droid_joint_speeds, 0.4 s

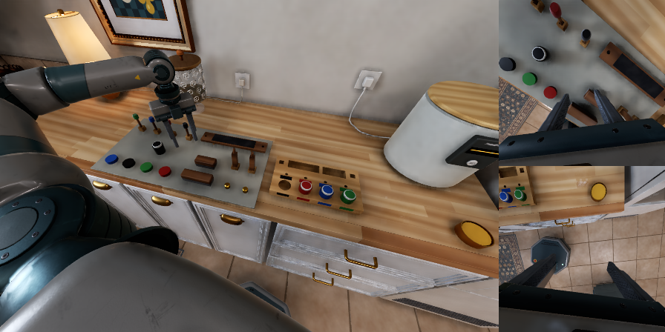R joints 157 78 -129 129 -64 103 -130, 370 -424 1227, 0 0 -100, 0 -100 0, 128. L joints 92 84 -92 117 -89 90 -88, 448 506 1040, 0 -1 -100, 86 -51 1, 62. Torso joints 782. Base. Head 30 50. Camera 120 39 1503, 56 32 -77, 50 -87 0

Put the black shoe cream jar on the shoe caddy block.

[0.00, 0.00, 0.00, 0.00, 0.00, 0.00, 0.00, 0.00, -0.13, 0.23, 0.04, -0.43, -0.02, -0.09, -0.66, 0.52, 0.000, 0.000, 0.000, 0.000, 0.00, 0.00]
